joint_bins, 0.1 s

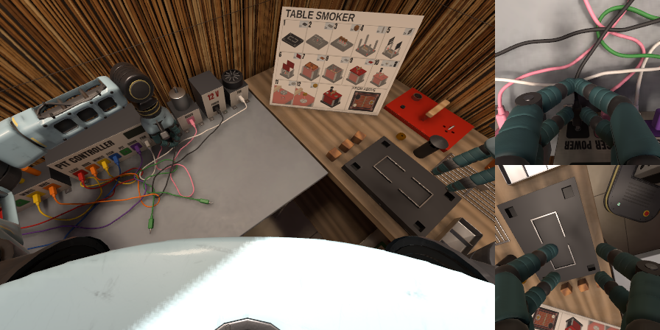R joints 69 122 -57 135 108 -93 -91, 259 -423 214, 0 0 -100, -30 96 0, 40, tips 18 -28 131, 19 28 131, -19 28 131, -19 -29 131. L joints 62 57 -72 103 75 -88 -13, 461 256 43, -1 -1 -100, -54 84 0, 0, tips 19 2 131, 19 -7 132, -19 -11 131, -19 10 130. Torso joints 713. Base. Head 0 63. Camera 113 -2 543, 45 0 -89, 0 -100 0

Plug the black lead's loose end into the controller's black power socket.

128 128 128 128 128 128 128 92 128 128 128 128 128 128 128 128 128 128 128 128 128 128 128 127 128 128 128 0 128 128 128 128 128 128 128 128 128 128 128 128 128 128 128 128 128 128
